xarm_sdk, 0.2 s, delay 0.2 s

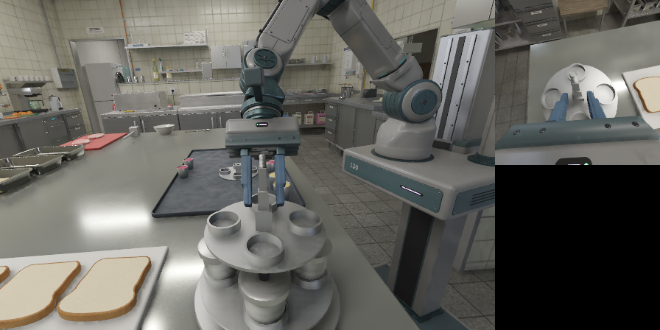R 613 235 1010, 24 61 -76, 92 -38 -1, 35. Camera 728 522 1170, -29 -90 -33, -95 32 -5
arm.set_servo_cartesian([613.1, 234.6, 1010.4, -179.3, -40.9, 67.2])
arm.set_gripper_position(268)

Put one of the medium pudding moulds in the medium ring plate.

arm.set_servo_cartesian([570.1, 161.5, 1011.5, -175.9, -28.6, 53.1])
